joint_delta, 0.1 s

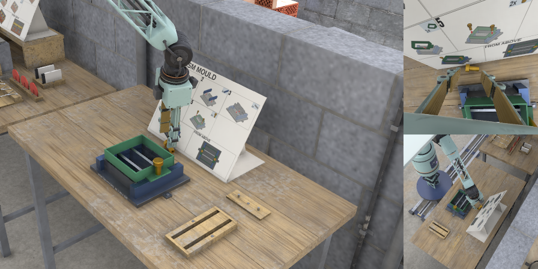R joints 24 47 90 17 43 167, 839 -290 73, 8 18 -98, -39 -90 -20, 67. Torso joints 138. Base. Camera -119 -1275 912, 64 56 -52, 68 -73 5

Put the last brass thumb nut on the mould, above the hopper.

R499517503506482481500 B500500500
